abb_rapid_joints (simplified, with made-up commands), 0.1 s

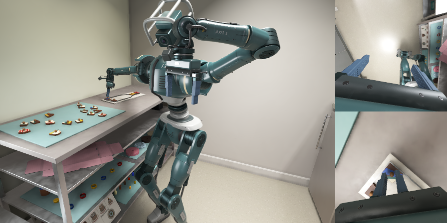R joints 101 124 -105 64 -85 73 -39, 75 -778 912, 19 -7 -98, -36 -93 0, 22. L joints 9 120 11 115 126 -95 27, 318 375 1180, 0 0 -100, 0 -100 0, 110. Torso joints 416. Base. Camera 755 809 1335, -62 -71 -32, -76 65 3
T_ROB_R: MoveAbsJ [101.1,123.5,-104.9,63.5,-85.3,73.1,-39.4], v10, fine, tool0;
T_ROB_R: g_MoveTo 21.9;
T_ROB_L: MoveAbsJ [9.0,120.1,11.1,114.8,125.8,-94.6,27.0], v10, fine, tool0;
T_ROB_L: g_MoveTo 110.0;
Set_torso [416.5];
Set_base [0.0,0.0,0.0];

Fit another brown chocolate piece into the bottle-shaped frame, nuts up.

T_ROB_R: MoveAbsJ [99.8,123.3,-101.8,66.6,-86.0,74.5,-36.6], v150, fine, tool0;
T_ROB_L: MoveAbsJ [8.9,120.3,11.4,114.5,126.0,-94.7,26.9], v20, fine, tool0;
Set_torso [414.7];
Set_base [-0.2,-0.1,0.0];
